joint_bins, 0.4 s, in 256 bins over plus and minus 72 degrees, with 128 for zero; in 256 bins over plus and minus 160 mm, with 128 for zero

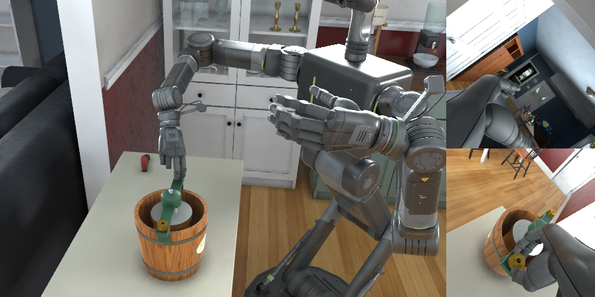R joints 94 55 -105 98 111 -45 -36, 472 -191 241, 0 0 -100, 36 93 0, 22, tips 14 29 124, 24 66 125, 7 66 125, -10 41 57, -21 41 52. L joints 52 38 13 101 84 -64 72, 504 301 679, 25 -96 16, -96 -27 -11, 96, tips 15 12 123, 21 -106 124, 4 -106 125, -13 -107 122, -28 -104 102. Torso joints 337. Base. Camera 990 786 964, -49 -71 -50, -83 55 4

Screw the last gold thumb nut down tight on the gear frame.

135 130 119 148 65 133 228 18 128 127 128 128 129 128 128 128 128 128 129 127 128 129 127 128 128 128 128 128 128 128 255 128 128 128 128 128 128 128 128 128 128 128 128 128 128 128 128 128 128 128
